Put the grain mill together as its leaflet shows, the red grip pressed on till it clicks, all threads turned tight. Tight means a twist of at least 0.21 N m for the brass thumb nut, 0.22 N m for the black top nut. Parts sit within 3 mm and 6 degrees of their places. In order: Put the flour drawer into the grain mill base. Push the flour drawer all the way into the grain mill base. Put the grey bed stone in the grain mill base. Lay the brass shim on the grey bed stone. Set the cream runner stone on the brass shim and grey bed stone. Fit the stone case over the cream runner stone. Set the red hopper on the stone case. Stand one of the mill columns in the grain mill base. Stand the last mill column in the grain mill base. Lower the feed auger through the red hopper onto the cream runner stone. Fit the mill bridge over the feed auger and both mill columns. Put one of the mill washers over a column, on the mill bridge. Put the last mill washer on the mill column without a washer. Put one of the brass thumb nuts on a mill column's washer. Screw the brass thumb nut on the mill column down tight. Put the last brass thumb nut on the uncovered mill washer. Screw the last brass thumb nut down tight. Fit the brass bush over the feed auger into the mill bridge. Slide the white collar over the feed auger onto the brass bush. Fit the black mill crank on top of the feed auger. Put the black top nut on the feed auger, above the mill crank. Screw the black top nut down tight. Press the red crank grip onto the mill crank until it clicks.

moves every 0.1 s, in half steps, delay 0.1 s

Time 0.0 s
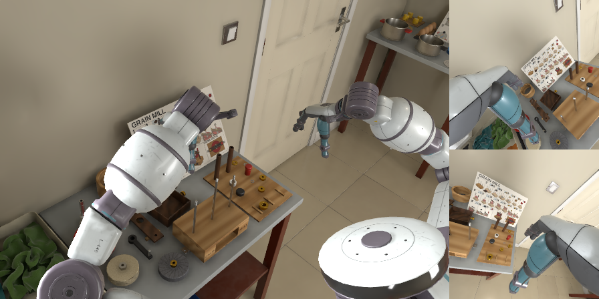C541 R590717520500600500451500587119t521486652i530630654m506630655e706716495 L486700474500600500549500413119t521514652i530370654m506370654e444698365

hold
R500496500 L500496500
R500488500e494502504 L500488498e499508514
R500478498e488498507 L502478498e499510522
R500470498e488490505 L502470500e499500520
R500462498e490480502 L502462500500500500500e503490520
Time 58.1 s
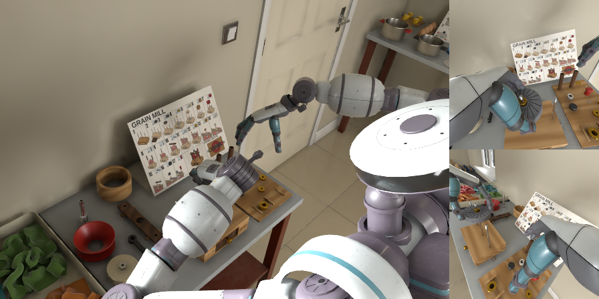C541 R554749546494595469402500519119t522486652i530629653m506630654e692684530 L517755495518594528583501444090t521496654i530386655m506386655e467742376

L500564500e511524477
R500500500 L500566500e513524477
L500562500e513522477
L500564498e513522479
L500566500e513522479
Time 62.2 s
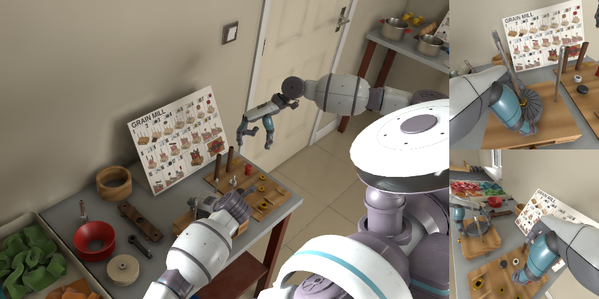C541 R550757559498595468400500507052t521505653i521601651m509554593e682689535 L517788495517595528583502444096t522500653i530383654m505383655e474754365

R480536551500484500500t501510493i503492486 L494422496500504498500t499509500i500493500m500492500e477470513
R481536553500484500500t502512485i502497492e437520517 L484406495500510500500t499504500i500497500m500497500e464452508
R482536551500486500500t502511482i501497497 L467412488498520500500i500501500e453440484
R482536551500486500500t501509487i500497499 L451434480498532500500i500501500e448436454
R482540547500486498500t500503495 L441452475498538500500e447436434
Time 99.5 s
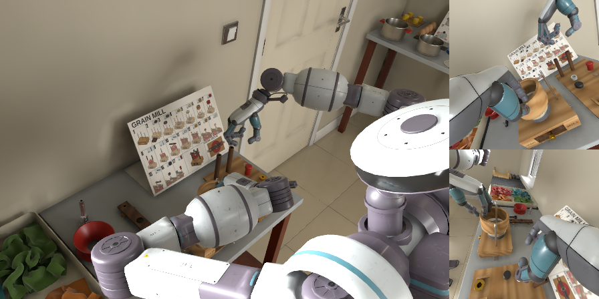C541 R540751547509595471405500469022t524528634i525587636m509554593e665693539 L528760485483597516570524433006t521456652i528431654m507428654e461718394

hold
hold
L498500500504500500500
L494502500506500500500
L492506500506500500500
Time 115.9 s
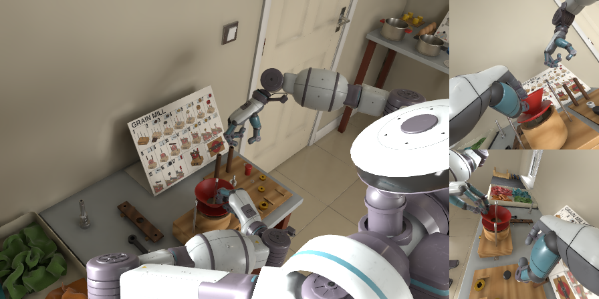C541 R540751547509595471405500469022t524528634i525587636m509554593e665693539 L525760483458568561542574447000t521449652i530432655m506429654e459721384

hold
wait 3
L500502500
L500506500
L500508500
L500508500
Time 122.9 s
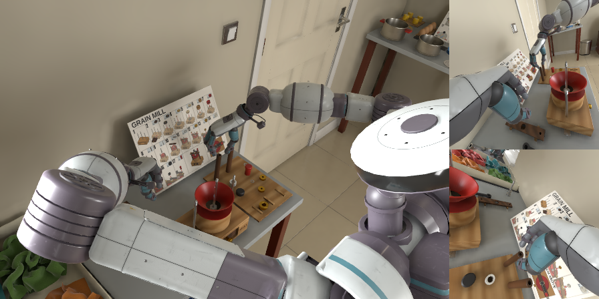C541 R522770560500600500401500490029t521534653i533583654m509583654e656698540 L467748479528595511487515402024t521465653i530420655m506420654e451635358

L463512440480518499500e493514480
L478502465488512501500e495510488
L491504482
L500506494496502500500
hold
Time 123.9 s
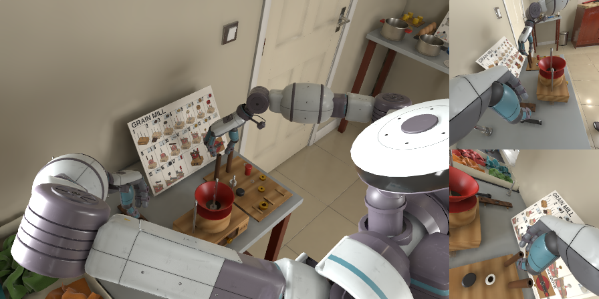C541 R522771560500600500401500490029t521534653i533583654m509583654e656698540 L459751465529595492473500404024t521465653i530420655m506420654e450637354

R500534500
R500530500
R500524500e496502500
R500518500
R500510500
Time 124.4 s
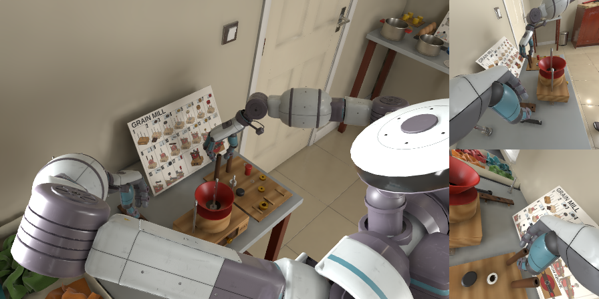C541 R522778560500600500401500490029t521534653i533583654m509583654e655701540 L459751465529595492473500404024t521465653i530420655m506420654e450637354

hold
hold
hold
Rt500503500i500497500m500496500
Rt500504500i500496500m500495500
Ri500496500m500495500
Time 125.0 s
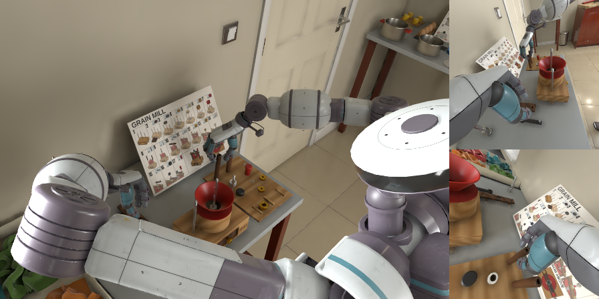C541 R522779560500600500401500490025t521535653i533581654m509581655e655701540 L459751465529595492473500404024t521465653i530420655m506420654e450637354

Rt500503500i500495500m500495500
Rt500503500i500495500m500495500
Ri500495500m500495500
Rt500503501i500495500m500495500
Ri500495500m500495500
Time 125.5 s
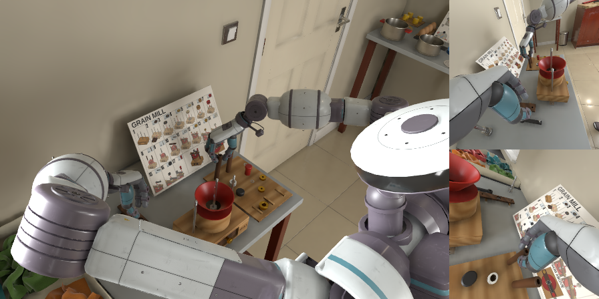C541 R522779560500600500401500490014t522539653i533574655m509573655e655701540 L459751465529595492473500404024t521465653i530420655m506420654e450637354

Rt500500499i500499500m500499500
Rt501508497i499497499m500497498
Rt501516495i499494497m499494496
Rt502520494i498491497m499492496
Rt501518495
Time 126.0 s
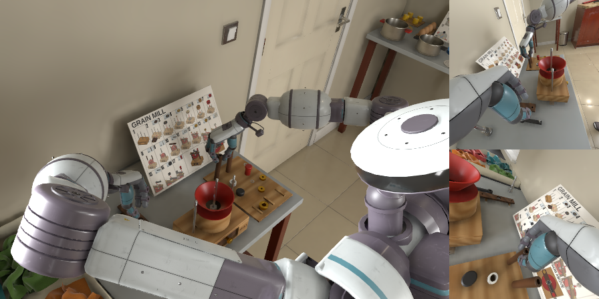C541 R522779560500600500401500490008t522542652i534572654m509570654e655701540 L459751465529595492473500404024t521465653i530420655m506420654e450637354

Ri498491497m500491497
R500492500m500491496
R500480500
R498460498
R498442492
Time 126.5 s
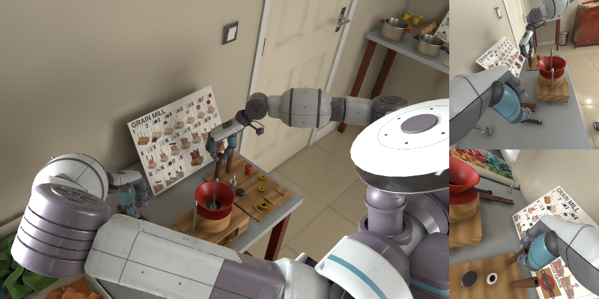C541 R522776560500600500401500490008t522543653i533572655m509570654e655700540 L459751465529595492473500404024t521465653i530420655m506420654e450637354

R493430474500504500500
R488428451500510500500
R483426431500514500500e508464506
R480426419500514500500
R476424415500514500500
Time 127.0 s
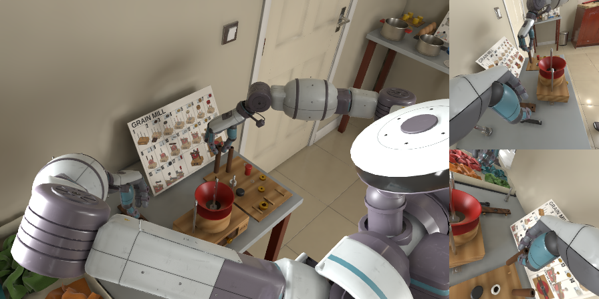C541 R519758548500600501400500497008t522543653i533572655m509570654e658694541 L459751465529595492473500404024t521465653i530420655m506420654e450637354

R476426415498516500500
R478426415498516500500
R478426415498516500500 L500500500
R476426413500516500500e464472508
R476428413500516498500e456468508
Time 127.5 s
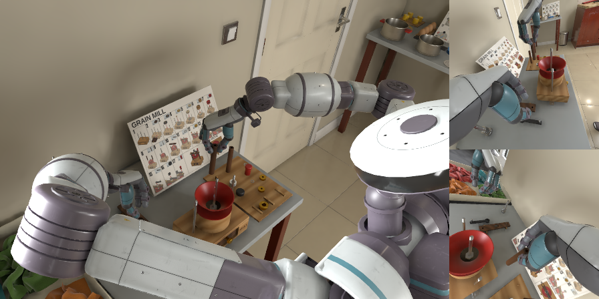C541 R514738526500600500401500512008t522543653i533572655m509570654e654688542 L459751465529595492473500404024t521465653i530420655m506420654e450637354

R476432409500516498500e448472508
R475444405500518500500e438480507
R473458399500518500500t499517494e426484506
R471464395498518500500e414482502
R471470397498518500500e408482498
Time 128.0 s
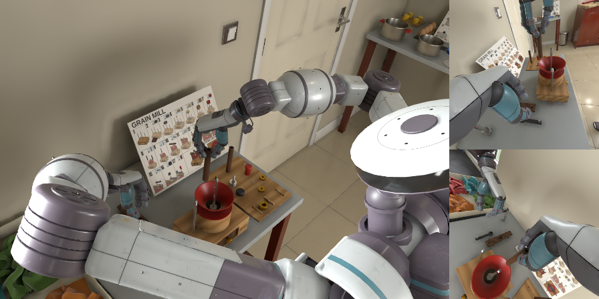C541 R508723501500600501404500528008t522543653i533572655m509570654e640682544 L459751465529595492473500404024t521465653i530420655m506420654e450637354

R473476403500518498500e406484497
R478486421500514500500e418488492
R485506439500510500500
R492518462500506500500
R497518482
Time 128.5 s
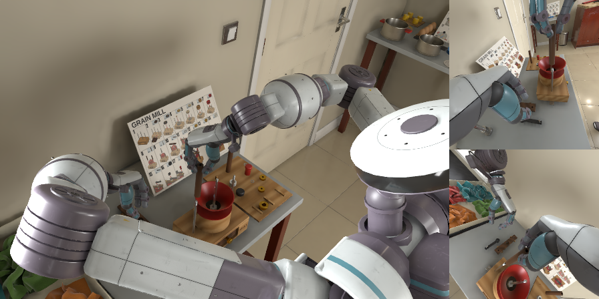C541 R503721480500600500408500540007t522543653i533572655m509570654e618678542 L459751464529595492473500404024t521465653i530420655m506420654e450637354

R500512496
hold
hold
hold
R498502500
R500506502502500498500
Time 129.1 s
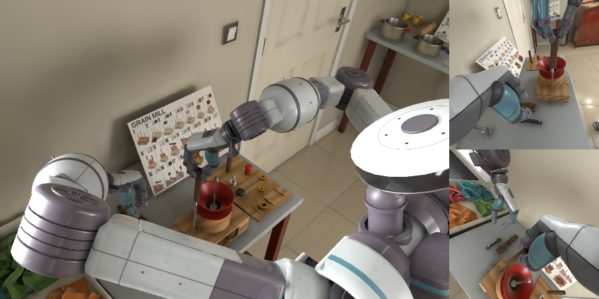C541 R503723478500600500408500540007t522543653i533572655m509570654e616680542 L459751465529595492473500404024t521465653i530420655m506420654e450637354

R500510502
R500510502502500500500
R500508500
R500506500
R500506500
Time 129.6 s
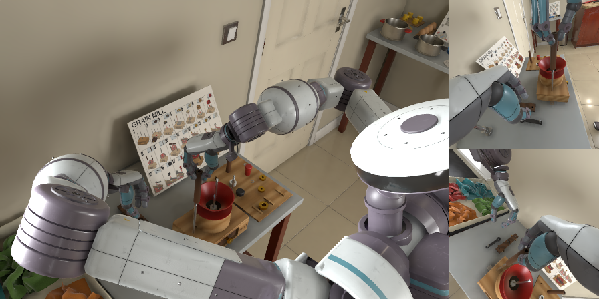C541 R503725479501600502408500540008t522543653i533572655m509570654e616681542 L459751465529595492473500404024t521465653i530420655m506420654e450637354

R500508500
R500508500
R500510500
R500508500
hold
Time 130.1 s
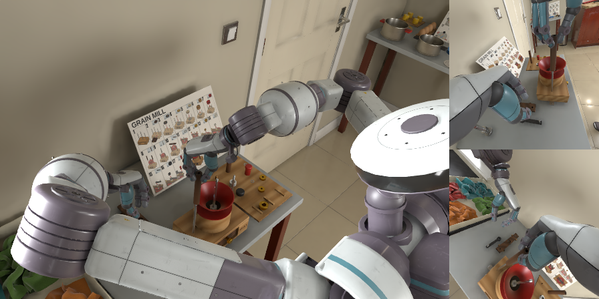C541 R502727479501600502408500540008t522543653i533572655m509570654e616682542 L459751465529595492473500404024t521465653i530420655m506420654e450637354

hold
hold
R500528500
R500556500e502524498
R502574502
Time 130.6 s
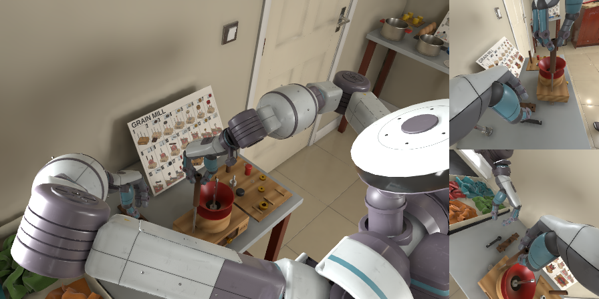C541 R502730479500600502408500540007t521543653i533572654m509570654e616684542 L459751465529595492473500404024t521465653i530420655m506420654e450637354

R500578502
R500576502
R500574500502500500500e502538496
R502574500e502534496
R502572500e504536494
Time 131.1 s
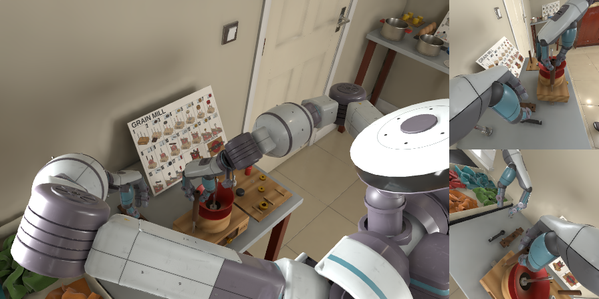C541 R502750479501600502408500540007t521543653i533572654m509570654e617694541 L459751465529595492473500404024t521465653i530420655m506420654e450637354

R502564500e506534494
R502554500e504528494
R502538500
R500522500
R502510500
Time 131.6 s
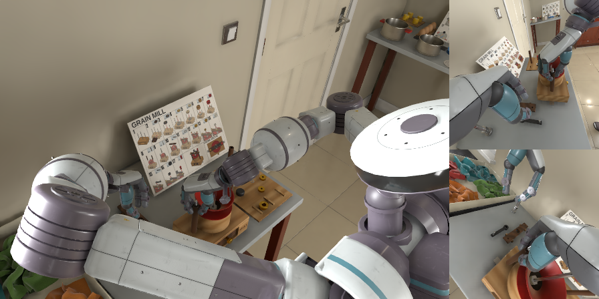C541 R502764479501600502408500540007t521543652i533572654m509570654e618701540 L459751465529595492473500404024t521465653i530420655m506420654e450637354

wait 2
Rt501512496i499493497m499494497
Rt500504499i500498499m500498499
Rt500499500i500501500m500501500
hold
Rt500499500i499500500m500501500
Rt500499500i499500500
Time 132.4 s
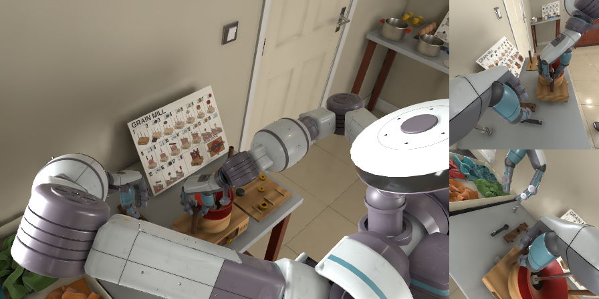C541 R503765479501600502409500540011t521541653i534574655m509571654e618702540 L459751465529595492473500404024t521465653i530420655m506420654e450637354

Rt500497500i499502500m500503500
Rt500493500i500507500m500509500
Rt500492500i500510499m500513499
Rt500495500i500507499m500508500
Ri500502500
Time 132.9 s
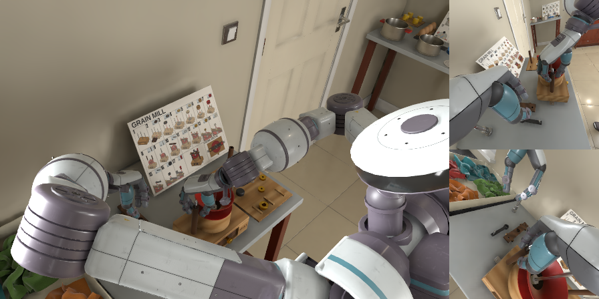C541 R503765479501600502409500540025t521535653i533581654m509580654e618702540 L459751465529595492473500404024t521465653i530420655m506420654e450637354

Rm500499501
R498494500t501500501
R498470500
R500442500
R502416508500502500500e502452510
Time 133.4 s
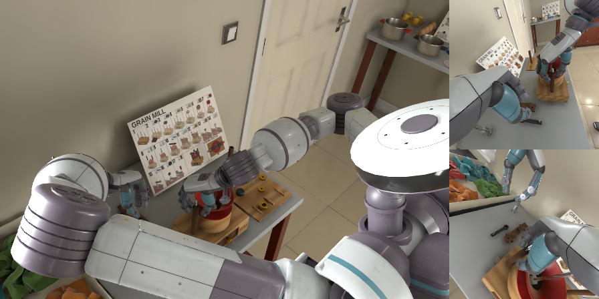C541 R503763479501600502409500540029t521533653i533583654m509583655e618701540 L459751465529595492473500404024t521465653i530420655m506420654e450637354

R507406522e513442511
R516412549500506500500e537444512
R528432575498510500500e561456513
R532450593498512500500e575468510
R535466598498512500500e576476506
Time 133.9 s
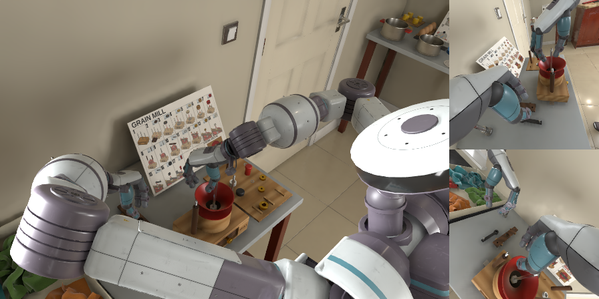C541 R506741488500600502410499544029t521533654i533583654m509583655e625689543 L459751465529595492473500404024t521465653i530420655m506420654e450637354

R535494598500512500500e578490502
R537524598500512500500e572506497
R535540598500512500500e568510495
R535544598500512500500
R535544596500512500500
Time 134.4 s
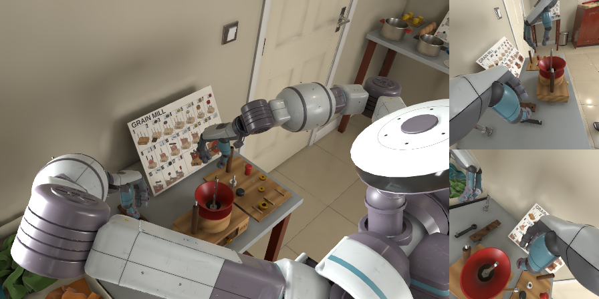C541 R514741514501600501416500554029t521533654i533583654m509583655e645687543 L459751465529595492473500404024t521465653i530420655m506420654e450637354

R535540596500512500500
R535542596500512500500e548506492
R535542596502512502500e544502492
R537542596502512502500
R537544596500512500500
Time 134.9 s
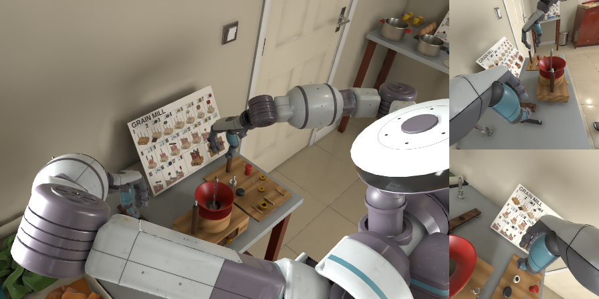C541 R523753540500600501422500563029t521533654i533583654m509583655e658689541 L459751465529595492473500404024t521465653i530420655m506420654e450637354

R535542598500512500500
R533542595500512500500
R532546589500512500500e516506495
R528546577502510502500e510504498
R518540549502506502500
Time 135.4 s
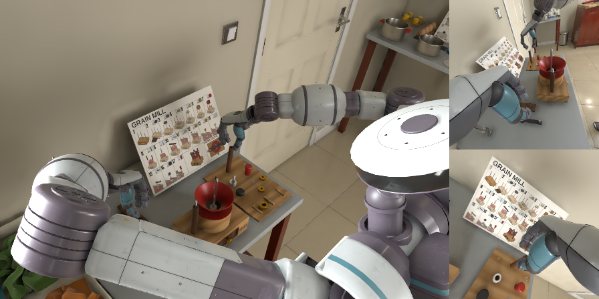C541 R531764565501600499429501571029t521533654i533583654m509583655e664692540 L459751465529595492473500404024t521465653i530420655m506420654e450637354

R509530522
R502514506
hold
hold
hold
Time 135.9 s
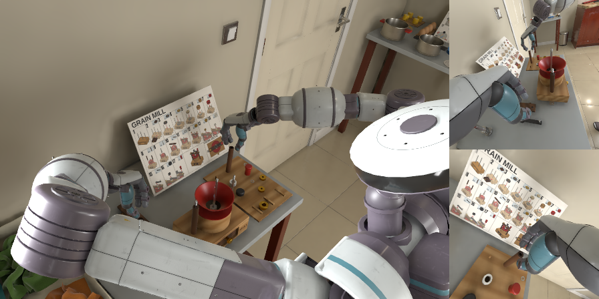C541 R534771572500600500431500572029t521533654i533583654m509583655e665693539 L459751465529595492473500404024t521465653i530420655m506420654e450637354

R498514500
R498528500
R500532500
R500528500
R500524500
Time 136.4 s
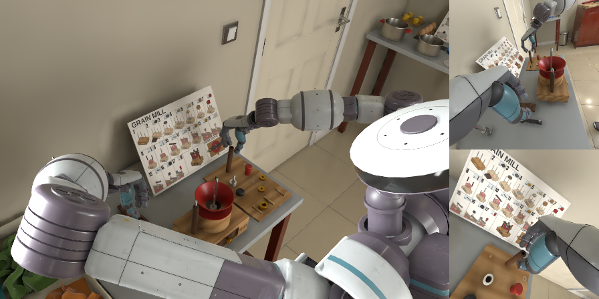C541 R533775572500600500431500572029t521533654i533583654m509583655e664695539 L459751465529595492473500404024t521465653i530420655m506420654e450637354

R500520500
R500512500
hold
hold
hold
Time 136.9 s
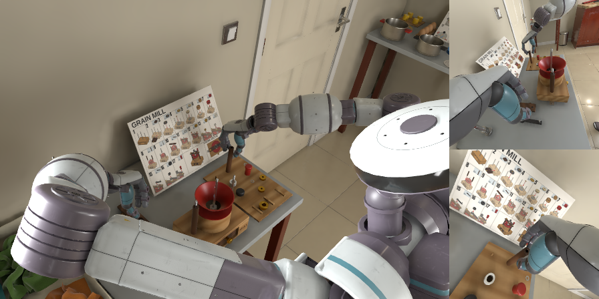C541 R533779572500600500431500572029t521533654i533583654m509583655e664697539 L459751465529595492473500404024t521465653i530420655m506420654e450637354

Rt500504500i500497500m500496500
Rt500506500i500496500m500495500
Rt500506500i500495500m500494500
Rt500505500i500495500m500494500
Rt500505500i500495500m500494500
Rt500505500i500495500m500494500
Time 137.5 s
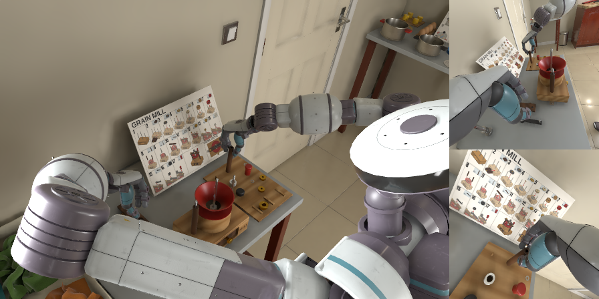C541 R533779572500600500431500572015t522540654i533577655m509575655e664697539 L459751465529595492473500404024t521465653i530420655m506420654e450637354

Rt500500499i500495500m500500499
Rt500503499i500499500m500498499
Rt500511497i500497499m500495498
Rt501517495i499495498m499492497
Rm499492497
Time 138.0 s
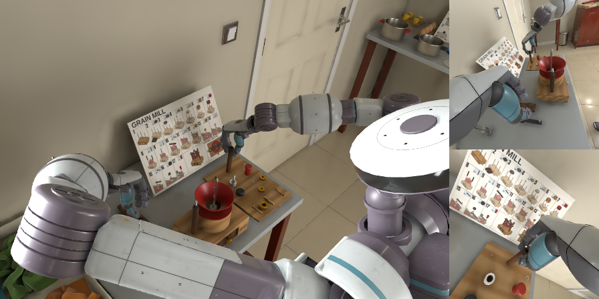C541 R533779572500600500431500572010t521542653i534574655m509573655e664697539 L459751465529595492473500404024t521465653i530420655m506420654e450637354

Rt502514496i499493497
R500494500
R502482500
R500464498i498493498
R500448494
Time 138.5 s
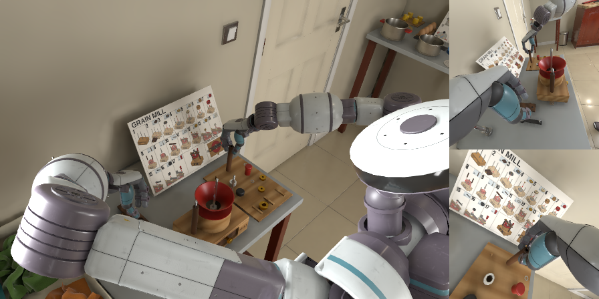C541 R533777572500600500431500572008t521544653i534574654m509571654e664696539 L459751465529595492473500404024t521465653i530420655m506420654e450637354

R499438480500502498500e506474502
R498432460500504500500e508472502
R497430438500504500500t502514496i498491497m500493497e506474502
R496432426498506500500t503516495m500492497
R496428420498506500500t503518494i498490496m500491496
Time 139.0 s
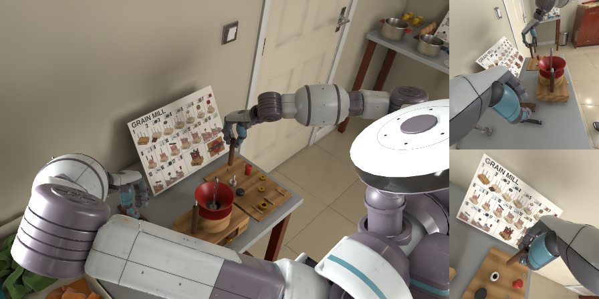C541 R533760562500600501433499574008t521544653i534574655m509571654e667691539 L459751465529595491473500404024t521465653i530420655m506420654e450638354

R496430418500506498500t503519494i498489496
R496432418500508498500
R496430416498508498500
R496430416498506498500e478476507
R496430418500506498500e474472509
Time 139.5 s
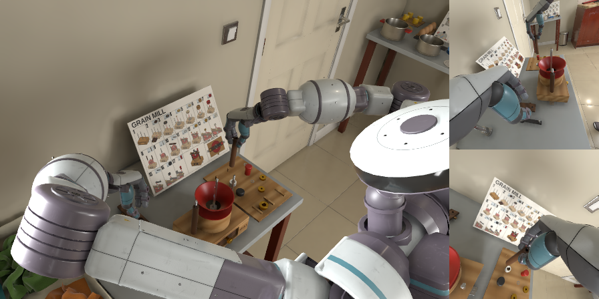C541 R533742541500600500438500578007t522545653i534573654m509571654e665687540 L459751465529595492473500404024t521465653i530420655m506420654e450637354

R496430418500506498500e466474510
R496432416498506498500e458478510
R494434422498506500500e458476510
R494442426498506500500
R497460438498506498500
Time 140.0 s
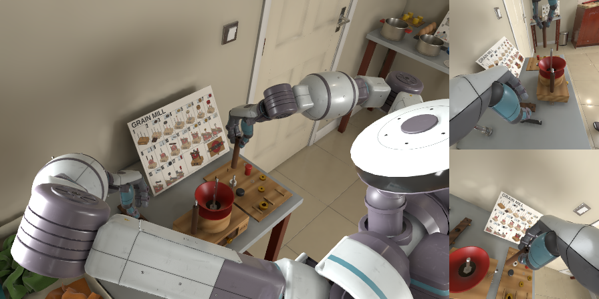C541 R533724520499600500442499582007t522545653i534573654m509571654e657680542 L459751465529595492473500404024t521465653i530420655m506420654e450637354

R498484448
R498506464500502498500
R497514482t503513496i498492498m499494498
R500512494
R500506498i498492497m500494497
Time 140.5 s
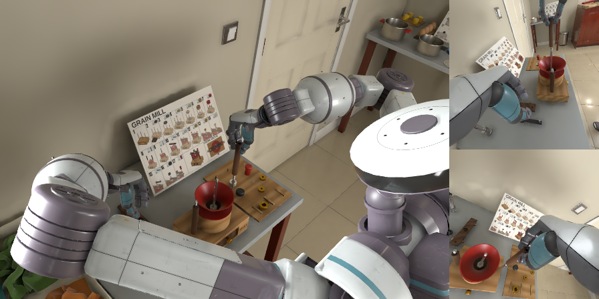C541 R533722510500600500445500583008t522544653i534574655m509571655e649679543 L459751465529595492473500404024t521465653i530420655m506420654e450637354

hold
hold
R500502500
R502506498502500500500
R502508498
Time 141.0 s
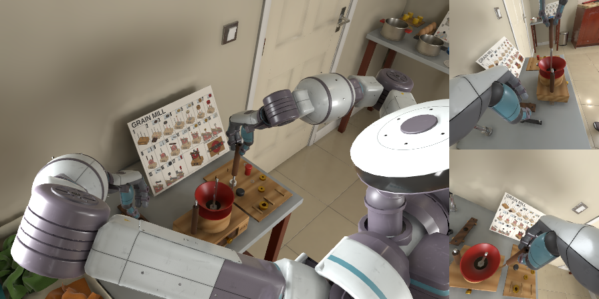C541 R533723510500600500445500583008t522544653i534574654m509571654e649679543 L459751465529595492473500404024t521465653i530420655m506420654e450637354

R502510498502500500500
R500510500502500500500
R500508500
R500500500t502515495i498490497
Rt502516495m499493497
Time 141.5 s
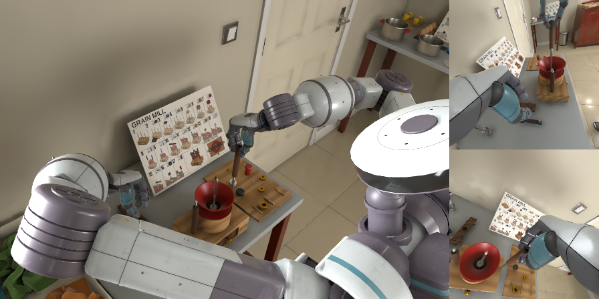C541 R533725510500600502445498583008t522544653i534574654m509571654e649680543 L459751465529595492473500404024t521465653i530420655m506420654e450637354

hold
hold
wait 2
Rt503513496i498491497m500494498
R500504500
R502508498500500502500
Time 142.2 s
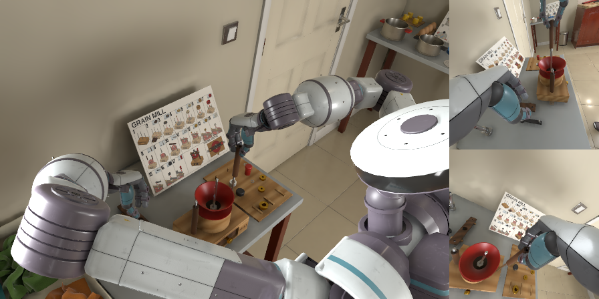C541 R533724510500600502445498583007t522544653i534573654m509571654e649680543 L459751465529595492473500404024t521465653i530420655m506420654e450637354

R502510498t502514496
R500500500500500500500t503517494i497489496m500493497
hold
R498500502
hold
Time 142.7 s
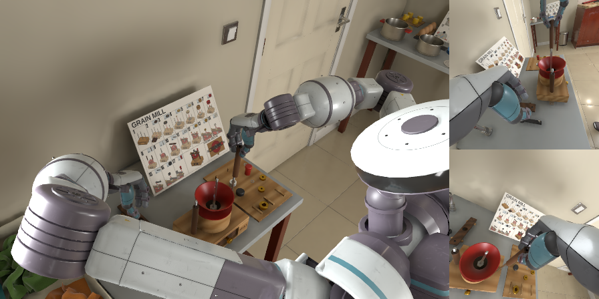C541 R533725509499600502445498583007t522544653i534573654m509571654e649681543 L460751465529595492473500404024t521465653i530420655m506420654e450637354

hold
hold
R502502500t502513496i498491497m500495498
R500504500
R500508500t502514496
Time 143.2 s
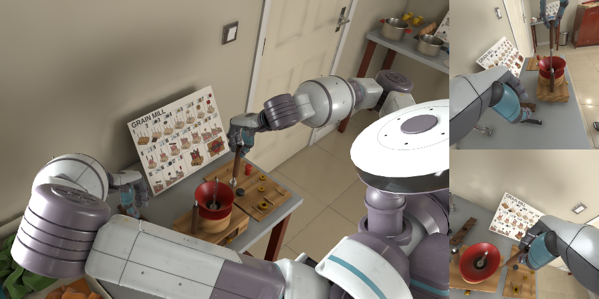C541 R533725510500600502445498583007t522544653i533574654m509571654e649681543 L459751465529595492473500404024t521465653i530420655m506420654e450637354

R500510500t502516495i498490496m500494497
R500500500t502518494i498489496m499493497
Rt502519493i498489496
hold
Rm500493497
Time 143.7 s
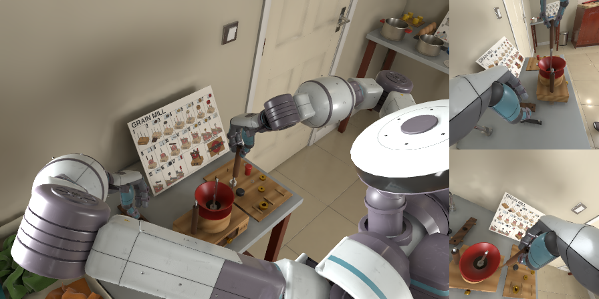C541 R533725509500600502445498583007t522544653i533573654m508571654e649681543 L459751465529595492473500404024t521465653i530420655m506420654e450637354

hold
hold
Rt502516495i498490497m500494498
Rt502513496i499491497m500496498
hold
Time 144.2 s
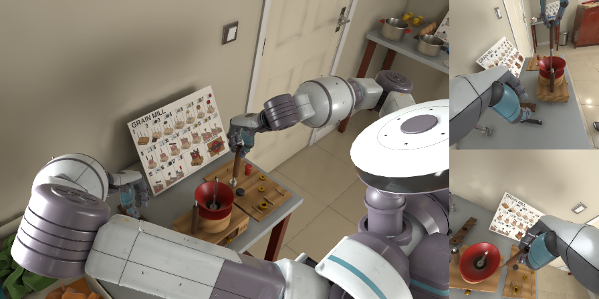C541 R533725510500600502445498583007t522544653i533573654m509571654e649681543 L459751465529595492473500404024t521465653i530420655m506420654e450637354

Ri498491497m500495498
hold
hold
hold
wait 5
R498500502502500502500
